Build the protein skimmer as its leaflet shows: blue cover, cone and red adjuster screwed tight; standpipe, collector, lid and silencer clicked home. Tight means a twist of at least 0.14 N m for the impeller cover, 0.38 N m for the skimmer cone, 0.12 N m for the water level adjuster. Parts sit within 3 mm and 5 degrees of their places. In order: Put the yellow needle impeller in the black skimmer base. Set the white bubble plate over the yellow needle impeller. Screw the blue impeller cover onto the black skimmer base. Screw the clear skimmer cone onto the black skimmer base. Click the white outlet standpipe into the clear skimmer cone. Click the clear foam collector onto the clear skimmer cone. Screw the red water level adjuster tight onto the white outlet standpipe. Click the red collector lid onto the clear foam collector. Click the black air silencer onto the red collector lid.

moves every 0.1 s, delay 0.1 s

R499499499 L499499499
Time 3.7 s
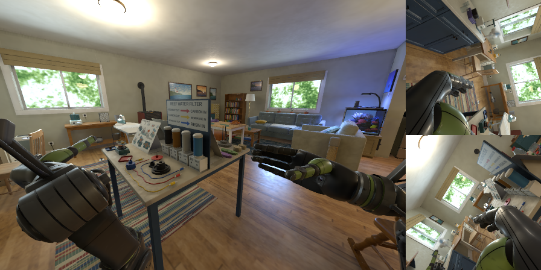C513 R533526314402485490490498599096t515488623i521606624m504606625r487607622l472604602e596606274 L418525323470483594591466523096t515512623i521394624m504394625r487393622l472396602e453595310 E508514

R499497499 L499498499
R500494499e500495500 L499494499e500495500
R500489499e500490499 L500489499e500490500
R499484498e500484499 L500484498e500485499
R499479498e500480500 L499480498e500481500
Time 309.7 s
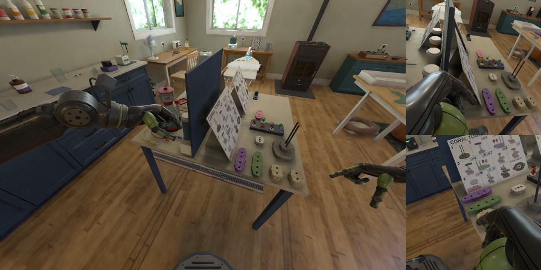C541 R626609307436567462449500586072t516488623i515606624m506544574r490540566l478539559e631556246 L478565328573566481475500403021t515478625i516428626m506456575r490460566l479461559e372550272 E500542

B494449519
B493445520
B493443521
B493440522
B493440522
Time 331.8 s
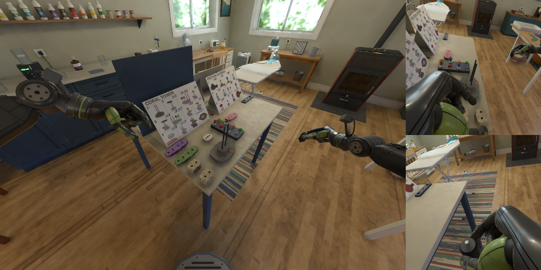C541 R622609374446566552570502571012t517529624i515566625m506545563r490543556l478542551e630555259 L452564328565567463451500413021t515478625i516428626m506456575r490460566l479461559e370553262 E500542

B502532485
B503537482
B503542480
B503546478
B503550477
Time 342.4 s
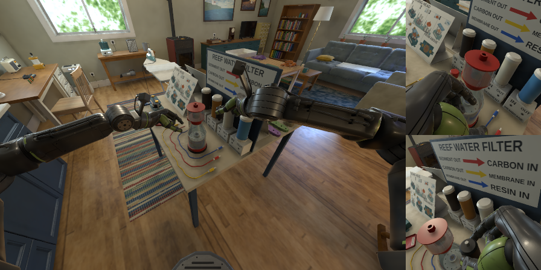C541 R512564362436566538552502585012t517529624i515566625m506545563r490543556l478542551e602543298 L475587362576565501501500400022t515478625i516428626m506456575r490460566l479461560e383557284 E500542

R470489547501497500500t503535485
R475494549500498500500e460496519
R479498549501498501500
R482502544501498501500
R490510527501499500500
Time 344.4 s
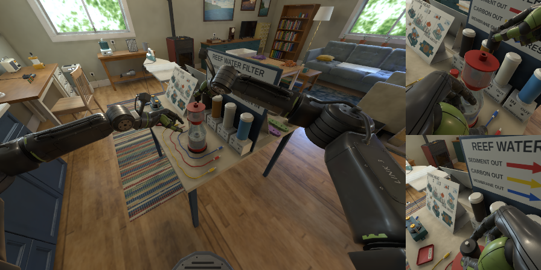C541 R491565394433566534546501589012t515529624i515566625m506545563r490543556l478542551e575545311 L476587362576565501501500400022t515478625i516428626m506456575r490460566l479461560e384557284 E500542

R495501502503500502500
R497500500
hold
R501498498501500500500
hold
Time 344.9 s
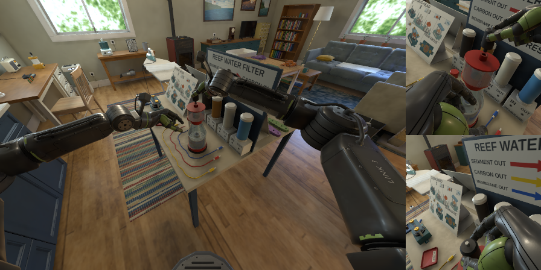C541 R489566395431563536546499589012t515529624i515566625m506545563r490543556l478542551e573547312 L476587362576565501501500400022t515478625i516428626m506456575r490460566l479461560e384557284 E500542

hold
R501502500499500500500
R502506500e499499500
R501507499e498500501
R502505499
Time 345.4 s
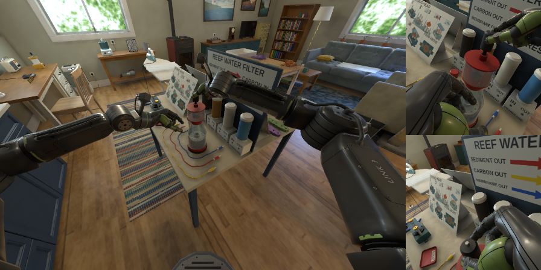C541 R489567396431563536546499589012t515529624i515566625m506545563r490543556l478542551e573546312 L476587362576565501501500400022t515478625i516428626m506456575r490460566l479461560e384557284 E500542

R501505498
R502505499
R501503499
hold
hold
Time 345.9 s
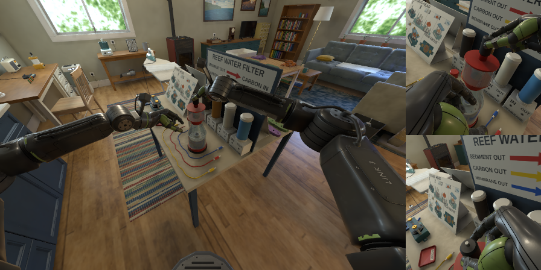C541 R489570396431563536546500589012t515529624i515566625m506545563r490543556l478542551e574548312 L476587362576565501501500400022t515478625i516428626m506456575r490460566l479461560e384557284 E500542

hold
R501501499
R501503499
R500505499
R500507499
R500509499
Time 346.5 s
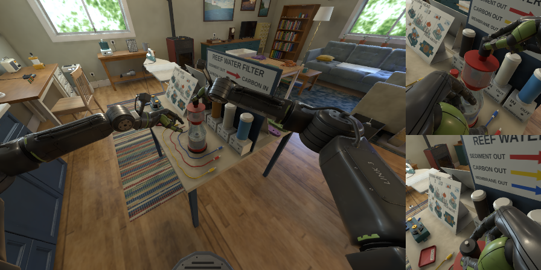C541 R489571396431563536546499589012t516529624i515566625m506545563r490543556l478542551e573549312 L476587362576565501501500400022t515478625i516428626m506456575r490460566l479461560e384557284 E500542

R499511499
hold
hold
hold
R500506499
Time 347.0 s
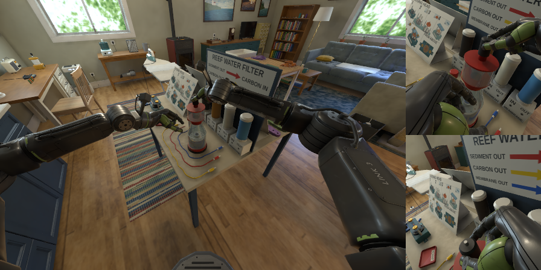C541 R489572396431562537546499589012t517529624i516566625m506545563r490543556l478542551e573550313 L476587363576565501501500400022t515478625i516428626m506456575r490460566l479461560e384557285 E500542

R501502499
R501498499t500534485i506464482
R501495499
R501495499
hold
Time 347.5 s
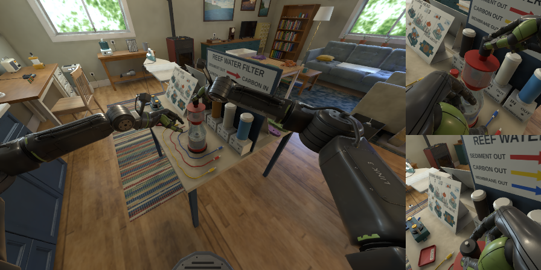C541 R489571396431563536546500589012t515528624i515566625m506545563r490543556l478542551e573549312 L476587362576565501501500400022t515478625i516428626m506456575r490460566l479461560e384557284 E500542

hold
hold
R502500499
R501503499
R501505499
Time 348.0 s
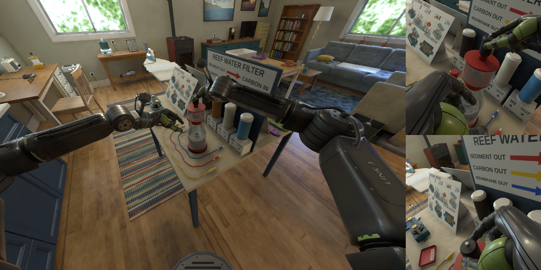C541 R489571396431563536546500589012t514528624i516566625m506545563r490543556l478542551e573549312 L476587362576565501501500400022t515478625i516428626m506456575r490460566l479461560e384557284 E500542

R500505499
R500508499t504535485
R499510500
R499511500
R499513499
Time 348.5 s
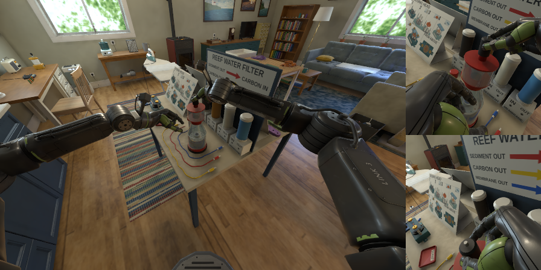C541 R488572396431562536546499589012t517528624i516566625m506545563r490543556l478542551e573550313 L476587362576565501501500400022t515478625i516428626m506456575r490460566l479461560e384557284 E500542

hold
hold
Rt502536484i505466484
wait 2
R499507500
R500502500e498495500
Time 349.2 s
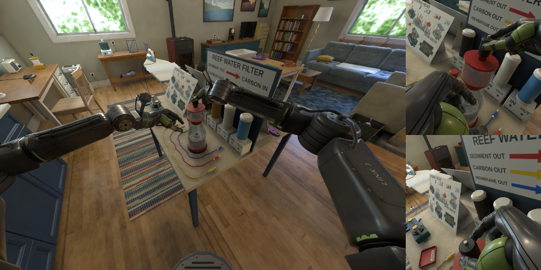C541 R489572397431562537546499589012t518528624i516566625m506545563r490543556l478542551e573551313 L476587363576565501501500400022t515478625i516428626m506456575r490460566l479461560e384557285 E500542

R500498499
R501495499
R501495499
hold
hold
